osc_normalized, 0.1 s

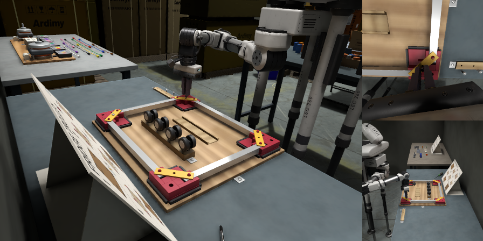R 529 -126 63, 0 0 -100, 49 -87 0, 10. Base. Camera 917 778 420, -34 -83 -45, -93 36 5

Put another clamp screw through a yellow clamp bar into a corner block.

[0.000, 0.000, -0.004, 0.000, 0.000, 0.000, 0.99, 0.000, 0.000, 0.000]
